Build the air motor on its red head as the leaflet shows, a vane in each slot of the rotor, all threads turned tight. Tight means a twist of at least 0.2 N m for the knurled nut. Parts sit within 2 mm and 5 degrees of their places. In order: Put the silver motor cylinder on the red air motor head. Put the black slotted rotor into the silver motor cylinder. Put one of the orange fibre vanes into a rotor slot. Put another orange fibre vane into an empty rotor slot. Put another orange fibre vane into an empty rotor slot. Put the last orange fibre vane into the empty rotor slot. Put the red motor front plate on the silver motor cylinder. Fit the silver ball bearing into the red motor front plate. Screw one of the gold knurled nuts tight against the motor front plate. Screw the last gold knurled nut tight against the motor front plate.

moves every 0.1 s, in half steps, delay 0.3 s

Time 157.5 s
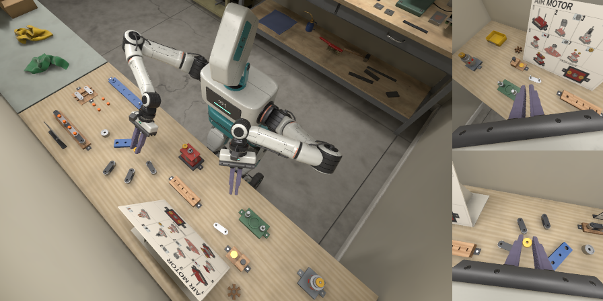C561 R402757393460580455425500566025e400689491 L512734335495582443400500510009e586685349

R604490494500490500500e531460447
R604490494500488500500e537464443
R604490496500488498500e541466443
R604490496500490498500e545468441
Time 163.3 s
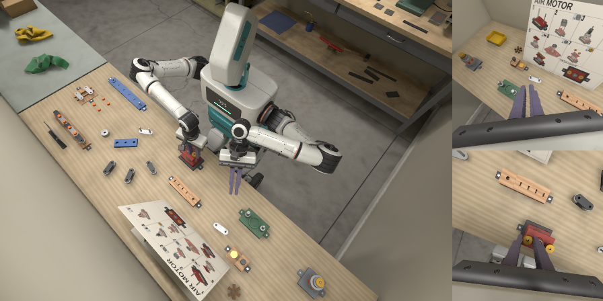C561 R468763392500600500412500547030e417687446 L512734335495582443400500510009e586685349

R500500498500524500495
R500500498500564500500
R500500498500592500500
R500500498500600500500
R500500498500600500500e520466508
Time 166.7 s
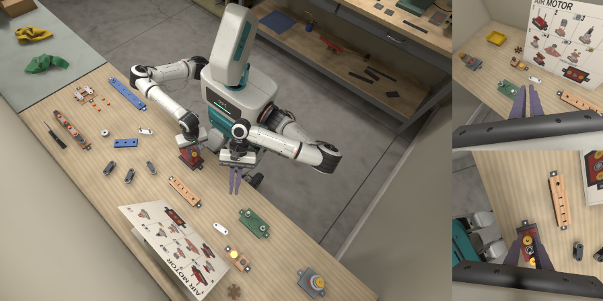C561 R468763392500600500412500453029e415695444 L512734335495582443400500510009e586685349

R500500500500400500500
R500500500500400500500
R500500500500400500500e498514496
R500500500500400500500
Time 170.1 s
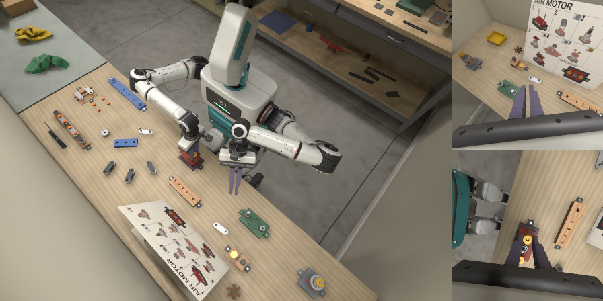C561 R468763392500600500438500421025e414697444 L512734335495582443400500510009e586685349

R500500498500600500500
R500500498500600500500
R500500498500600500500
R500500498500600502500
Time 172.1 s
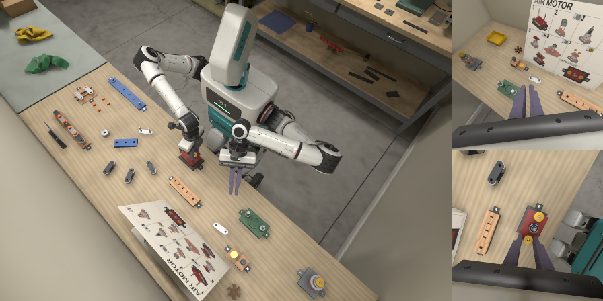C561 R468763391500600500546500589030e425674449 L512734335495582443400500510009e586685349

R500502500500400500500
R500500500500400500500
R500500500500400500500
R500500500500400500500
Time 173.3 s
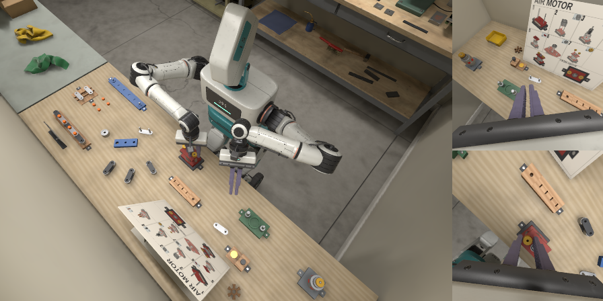C561 R468763392500600500400500499030e416691445 L512734335495582443400500510009e586685349

R500502500500400500500
R500500500500400500500
R500500500500400500500
R502500500502400500500e498514496
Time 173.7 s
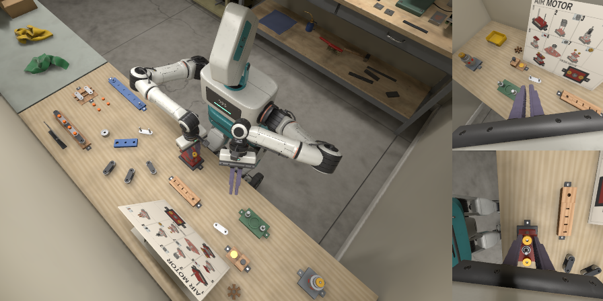C561 R468763392500600500429500430030e414696444 L512734335495582443400500510009e586685349

R500500500500400500500
R500500500500400500500
R500500500500400500500
R500500500500400500500
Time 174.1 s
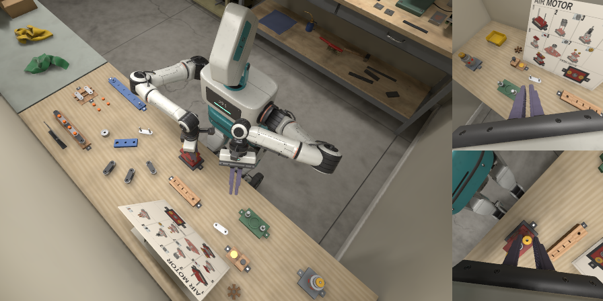C561 R468763391500600500498500400030e413700443 L512734335495582443400500510009e586685349

R500500500500400500500
R500500500500400500500
R500500500500400502500e500510496
R500500502500422502500
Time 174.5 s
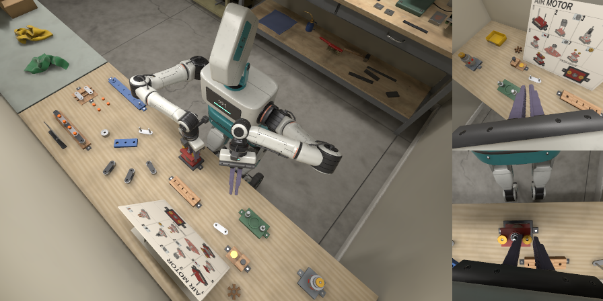C561 R468763392500600500568500427030e413705442 L512734335495582443400500510009e586685349

R500500502500464500500
R500500500500492500500
hold
hold
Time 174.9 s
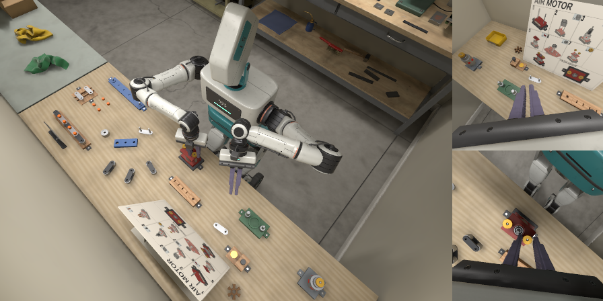C561 R468763392500600500598500481030e413707441 L512734335495582443400500510009e586685349

R498500500500500500490
hold
hold
hold
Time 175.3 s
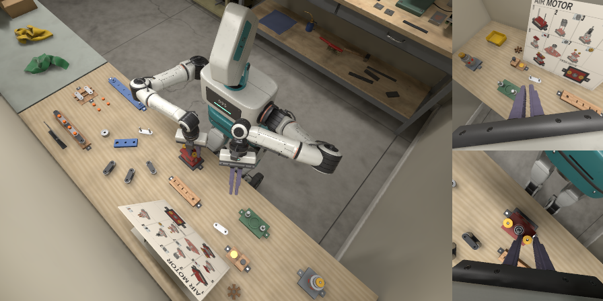C561 R468763392500600500598500482030e413708441 L512734335495582443400500510009e586685349

hold
hold
R500500500500524500500
R500500500500564500500
R500500500500592500500
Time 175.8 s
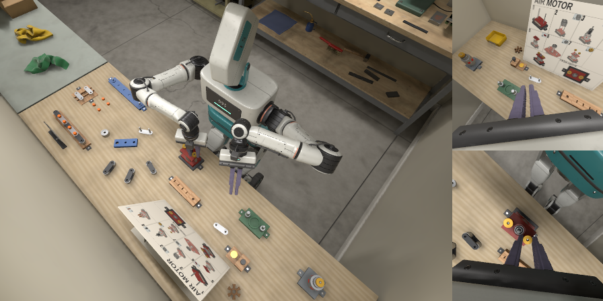C561 R468763392500600500598500483025e412708441 L512734335495582443400500510009e586685349

R500500500500600500500
R500500500500600500500e502478506
R500500500500600500500
R500500500500600500500
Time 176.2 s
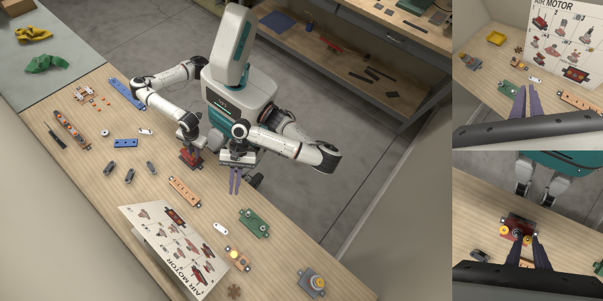C561 R468763392500600500583500444025e413706441 L512734335495582443400500510009e586685349

R502500500500600500500
R502500498500600500500
R502500498500600500500
R502500498500600500500e504478506
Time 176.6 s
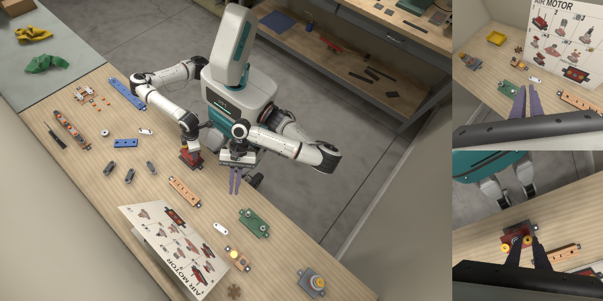C561 R468763392500600500511500401025e413701443 L512734335495582443400500510009e586685349

R500502498498600500500
R500502498498600500500
R500500498500600500500
R500500498500600500500
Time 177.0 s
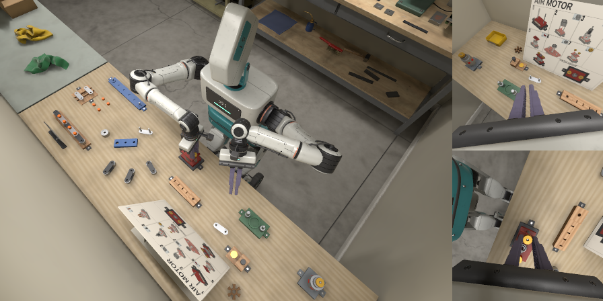C561 R468763392500600500446500416025e414698443 L512734335495582443400500510009e586685349

R500502498498600500500e508472508
R500502496498600500500
R500502496500600500500
R500502498500600500500
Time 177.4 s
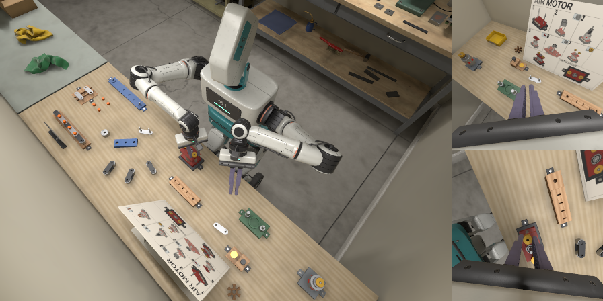C561 R468763392500600501403500477025e415694444 L512734335495582443400500510009e586685349

R500502498498600502500
R498502498498600502500
R498502498500600500500e516468508
R498502498500600500500
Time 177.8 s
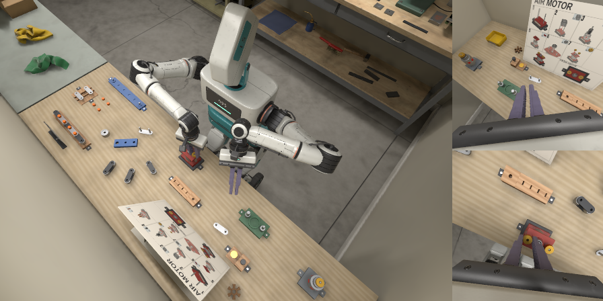C561 R468763392501600501414500551025e417688446 L512734335495582443400500510009e586685349

R498500498500600502500
R498500498500600502500
R498502498500600500500
R498500498500578500510
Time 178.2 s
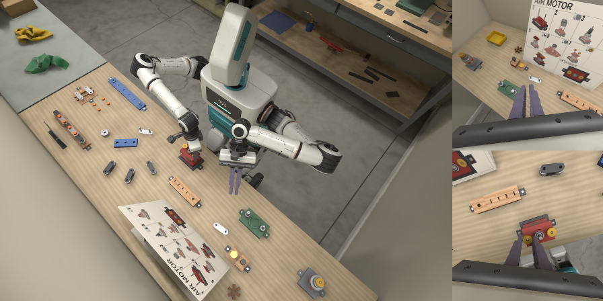C561 R468763392501600500474500597025e420681448 L512734335495582443400500510009e586685349

R498500498500538500505
hold
hold
R500500502500476502500
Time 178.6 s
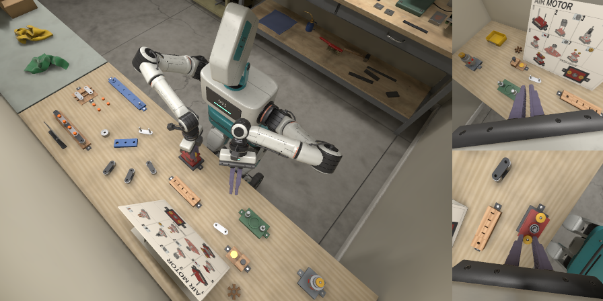C561 R468763392500600500543500590025e424675449 L512734335495582443400500510009e586685349

R502500502500434502500
R502502500500408500500
R500502498500400500500
R500500500500400500500
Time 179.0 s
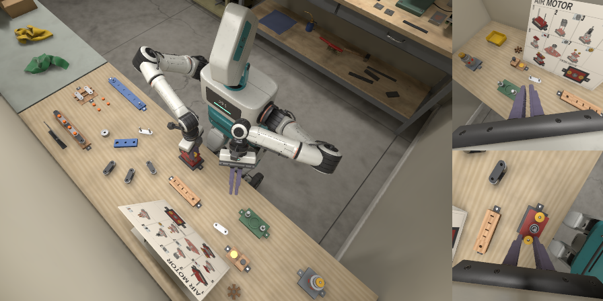C561 R468763392500600500540500592030e424676449 L512734335495582443400500510009e586685349

R500500500500400500500
R500500500500400500500
R500500500500400500500
R500500500500400500500
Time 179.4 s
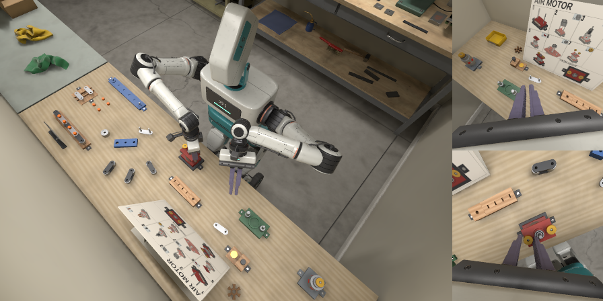C561 R468764392500600500468500595030e420682447 L512734335495582443400500510009e586685349

R500500500500400500500e492520494
R500500500500400500500
R500500500500400500500
R500500500500400500500
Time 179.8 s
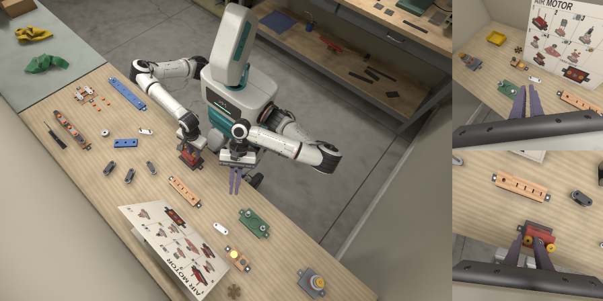C561 R468764392500600500411500545030e417689446 L512734335495582443400500510009e586685349

R500500500500400500500
R500502500500400500500
R500502500500400500500
R500500500500400500500e498514496
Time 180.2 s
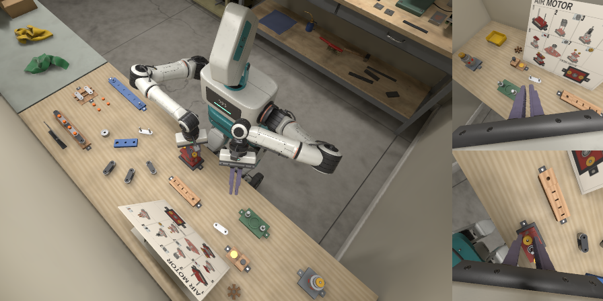C561 R468763392500600500404500470030e415694444 L512734335495582443400500510009e586685349

R500500500500400500500
R500498500500400500500
R500500500500400500500
R500500500500400500500
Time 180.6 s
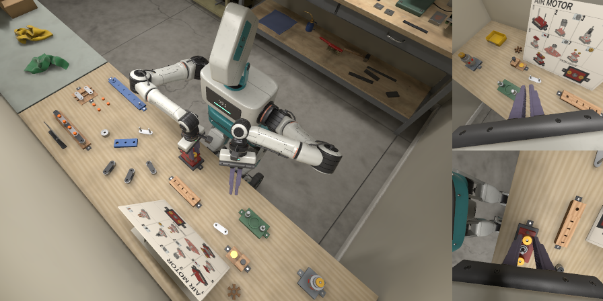C561 R468764392500600500461500408030e413700443 L512734335495582443400500510009e586685349

R500500500500400500500
R500500500500400500500
R500502500500400500500e500510496
R500502500500400502500
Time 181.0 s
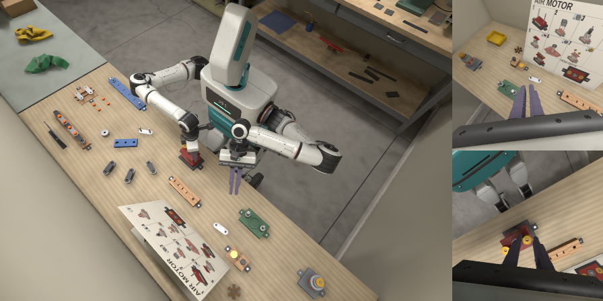C561 R468763392500600500527500404030e413703442 L512734335495582443400500510009e586685349

R500500500500400502500
R500500502500424500500
R500500500500464500500
hold
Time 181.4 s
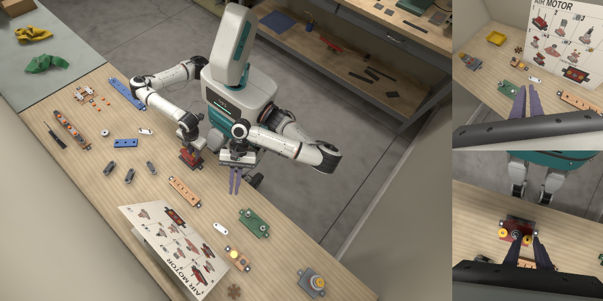C561 R468764391500600500586500450030e413706441 L512734335495582443400500510009e586685349

hold
hold
R498500500500502500490
hold
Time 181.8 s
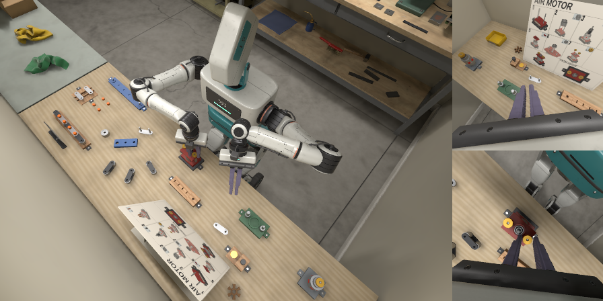C561 R468764392500600500598500483030e413708441 L512734335495582443400500510009e586685349

R500500500
hold
hold
hold
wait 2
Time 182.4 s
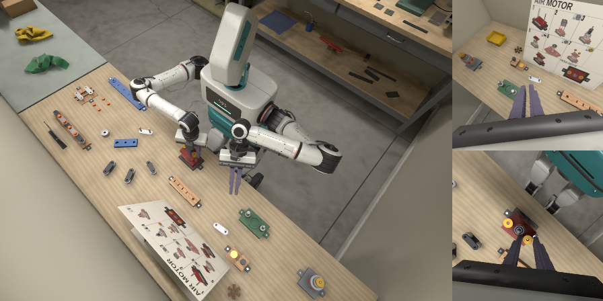C561 R468764392500600500598500482030e413708441 L512734335495582443400500510009e586685349

hold
hold
R500500500500522500500
R500500500500562500495
R500500500500592500500
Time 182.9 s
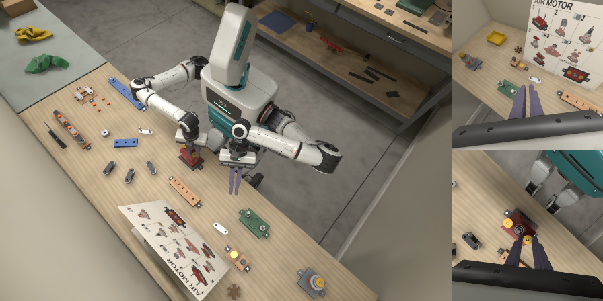C561 R468764392500600500598500482025e413708441 L512734335495582443400500510009e586685349

R500500500500600500500
R502500500500600500500
R502500500500600500500e502478506
R502500500500600500500
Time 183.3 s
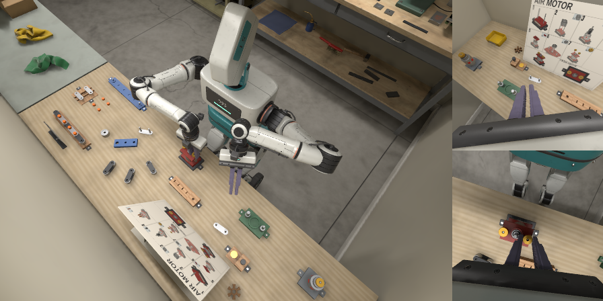C561 R468764392500600500577500436025e413706441 L512734335495582443400500510009e586685349

R502500500500600500500
R502500498500600500500
R502500498500600500500
R502500498498600500500
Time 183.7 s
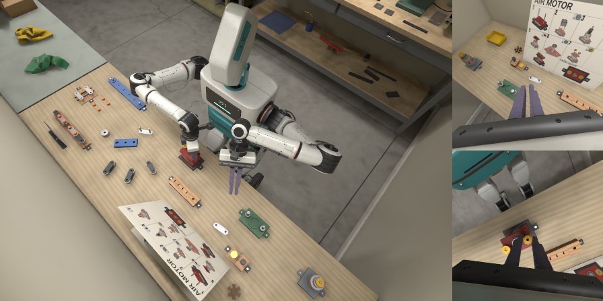C561 R468764392500600500510500401025e413702442 L512734335495582443400500510009e586685349

R502500498498600500500e504476508
R502500498498600500500
R502500496498600500500
R500500496498600500500
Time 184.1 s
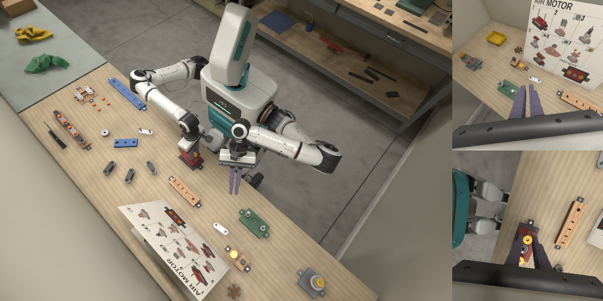C561 R468764392500600501438500421025e414699443 L512734335495582443400500510009e586685349

R500500498498600500500
R500500498500600500500
R500500498500600500500e510472506
R500500498500600500500
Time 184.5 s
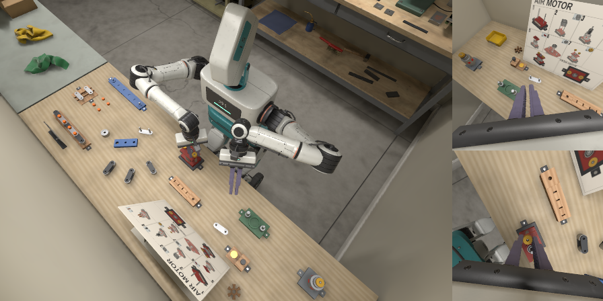C561 R468764392500600500401500486025e415694444 L512734335495582443400500510009e586685349

R500500498498600500500
R500500498498600502500
R500500498500600500500
R500500498500600500500e518468508
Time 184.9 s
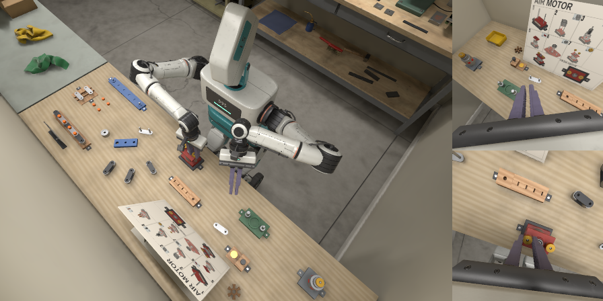C561 R468764392500600500426500567025e417687446 L512734335495582443400500510009e586685349

R500500498500600500500
R500500498500600500500
R498500498500600500500
R498500498500578502510
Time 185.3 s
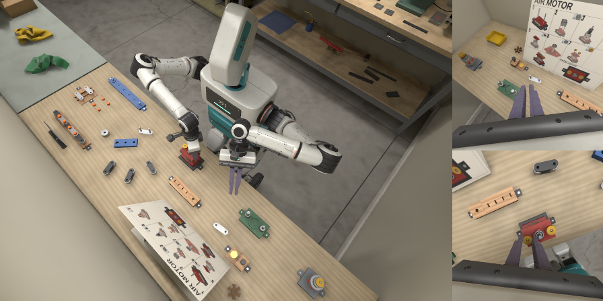C561 R468764392500600500493500600025e421680448 L512734335495582443400500510009e586685349

R498500498500536502505
R500500498500508500500
hold
R500500502500476500500
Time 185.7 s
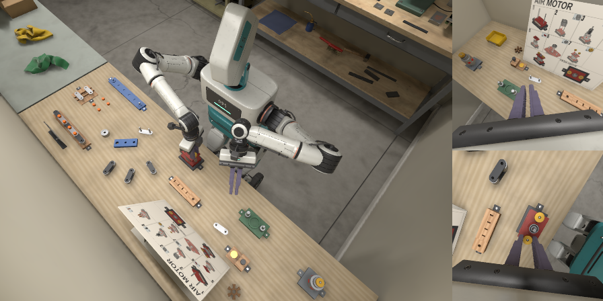C561 R468764392500600500545500589025e424676449 L512734335495582443400500510009e586685349

R500500502500436500500
R500500500500408500500
R500500498500400500500
R500500500500400500500
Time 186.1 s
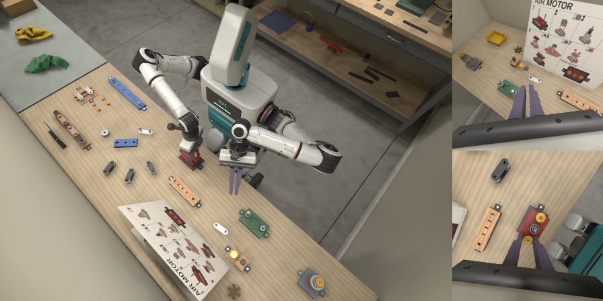C561 R468764392500600500533500594030e423677449 L512734335495582443400500510009e586685349

R500500500500400500500
R500500500500400500500
R500500500500400500500
R500502500500400500500e492518496
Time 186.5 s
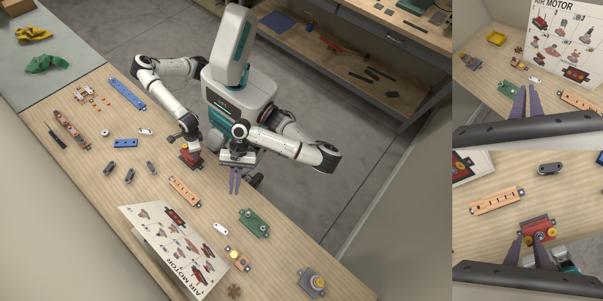C561 R468764392500600500459500591030e419683447 L512734335495582443400500510009e586685349

R500502500498400500500
R500500500498400500500
R500500500500400500500
R500500500500400500500
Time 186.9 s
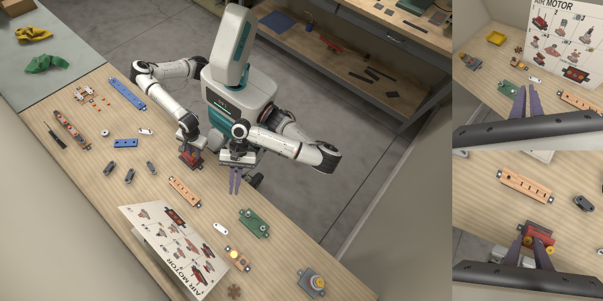C561 R468764391500600500404500527030e416690445 L512734335495582443400500510009e586685349

R502500500500400500500
R500500500500400500500
R500500500500400500500
R500500500500400500500
